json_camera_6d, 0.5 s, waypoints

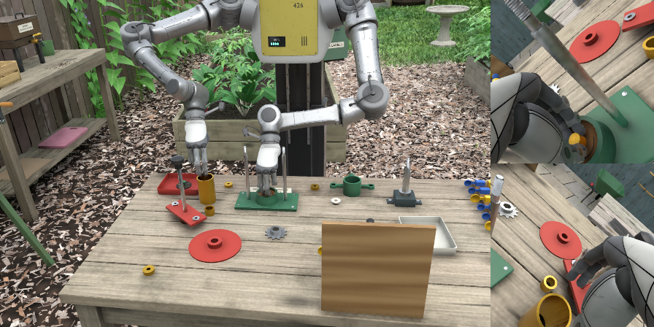R -134 7 1408, 7 89 45, 0 45 -89, 69, tips 12 8 134, 25 93 136, 7 93 135, -11 44 71. L 68 85 1405, 11 89 43, 18 -45 88, 9, tips 16 -36 134, 26 -61 135, 7 -61 135, -11 -47 60. Base. Camera 754, -7 -89 -44
{"right": {"position": [-0.134, 0.007, 1.408], "rotation": [0.997, -0.062, -0.035, -0.004, 0.449, -0.893], "gripper": 0.069, "thumb": [0.012, 0.008, 0.134], "index": [0.025, 0.093, 0.136], "middle": [0.007, 0.093, 0.135], "ring": [-0.011, 0.044, 0.071]}, "left": {"position": [0.068, 0.085, 1.405], "rotation": [-0.977, 0.020, 0.210, 0.179, -0.448, 0.876], "gripper": 0.009, "thumb": [0.016, -0.036, 0.134], "index": [0.026, -0.061, 0.135], "middle": [0.007, -0.061, 0.135], "ring": [-0.011, -0.047, 0.060]}, "base": [0.000, 0.000, 0.000]}

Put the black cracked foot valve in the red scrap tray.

{"right": {"position": [-0.133, 0.019, 1.413], "rotation": [0.997, -0.063, -0.037, -0.005, 0.446, -0.895], "gripper": 0.069, "thumb": [0.012, 0.008, 0.134], "index": [0.025, 0.093, 0.136], "middle": [0.007, 0.093, 0.135], "ring": [-0.011, 0.044, 0.071]}, "left": {"position": [0.068, 0.085, 1.405], "rotation": [-0.977, 0.020, 0.210, 0.179, -0.449, 0.875], "gripper": 0.000, "thumb": [0.010, -0.055, 0.128], "index": [0.023, -0.051, 0.131], "middle": [0.006, -0.052, 0.131], "ring": [-0.011, -0.047, 0.060]}, "base": [0.000, 0.000, 0.001]}
